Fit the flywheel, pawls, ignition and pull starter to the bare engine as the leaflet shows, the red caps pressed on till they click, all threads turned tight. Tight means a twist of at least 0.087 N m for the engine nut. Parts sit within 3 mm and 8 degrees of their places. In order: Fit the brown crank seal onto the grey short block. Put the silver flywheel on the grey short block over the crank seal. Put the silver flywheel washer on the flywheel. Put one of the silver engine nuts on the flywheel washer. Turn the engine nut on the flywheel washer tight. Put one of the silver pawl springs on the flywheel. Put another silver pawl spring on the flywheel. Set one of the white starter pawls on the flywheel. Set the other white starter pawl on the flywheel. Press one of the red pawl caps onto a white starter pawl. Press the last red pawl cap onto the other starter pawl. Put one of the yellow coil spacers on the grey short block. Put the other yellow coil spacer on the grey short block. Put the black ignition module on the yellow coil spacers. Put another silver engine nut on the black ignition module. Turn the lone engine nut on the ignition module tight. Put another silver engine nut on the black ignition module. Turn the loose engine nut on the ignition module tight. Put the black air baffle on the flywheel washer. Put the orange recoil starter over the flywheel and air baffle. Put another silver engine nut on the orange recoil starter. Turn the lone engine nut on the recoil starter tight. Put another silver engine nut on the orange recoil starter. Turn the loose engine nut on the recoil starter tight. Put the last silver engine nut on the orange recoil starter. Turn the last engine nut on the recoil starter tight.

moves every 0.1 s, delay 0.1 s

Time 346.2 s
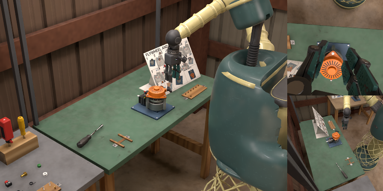C530 R541754741500600499421500438040e641651788

done
